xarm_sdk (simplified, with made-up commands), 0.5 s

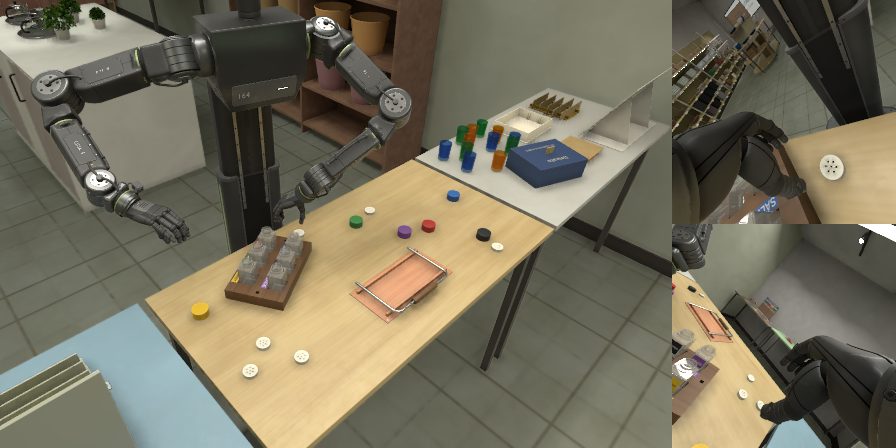R 399 -360 252, 39 32 -87, 66 56 50, 55, tips 13 6 105, 18 73 106, 3 73 105, -10 73 102, -23 75 92. L 260 2 84, 0 0 -100, 74 67 0, 51, tips 13 -8 105, 18 -71 105, 4 -71 105, -10 -72 102, -23 -73 92. Base. Camera 1330 -464 970, -68 40 -61, 49 87 2
right.set_servo_cartesian([399.2, -360.5, 252.0, 150.0, 0.2, 130.0])
right.set_gripper_position(578)
right.move_thumb(12.9, 5.6, 104.7)
right.move_index(18.2, 73.2, 105.6)
right.move_middle(3.5, 73.0, 105.2)
right.move_ring(-10.0, 73.0, 102.4)
right.move_little(-23.0, 74.9, 91.7)
left.set_servo_cartesian([260.5, 1.5, 84.1, -179.9, 0.3, 132.3])
left.set_gripper_position(540)
left.move_thumb(12.5, -7.6, 104.6)
left.move_index(17.7, -71.4, 105.5)
left.move_middle(3.7, -71.2, 105.3)
left.move_ring(-10.1, -72.2, 102.2)
left.move_little(-23.4, -73.3, 91.5)
base.move(0.0, 0.0, 0.0)

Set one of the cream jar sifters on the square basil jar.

right.set_servo_cartesian([399.3, -361.1, 251.7, 150.0, 0.2, 130.0])
right.set_gripper_position(582)
right.move_thumb(12.9, 5.7, 104.8)
right.move_index(18.2, 73.0, 105.6)
right.move_middle(3.4, 72.8, 105.2)
right.move_ring(-10.0, 72.8, 102.4)
right.move_little(-22.9, 74.9, 91.9)
left.set_servo_cartesian([249.7, 31.2, 51.5, -180.0, -0.2, 132.0])
left.set_gripper_position(537)
left.move_thumb(12.3, -7.4, 104.5)
left.move_index(17.7, -71.6, 105.5)
left.move_middle(3.7, -71.0, 105.3)
left.move_ring(-10.1, -72.0, 102.2)
left.move_little(-22.6, -73.7, 91.5)
base.move(0.0, 0.1, 0.0)
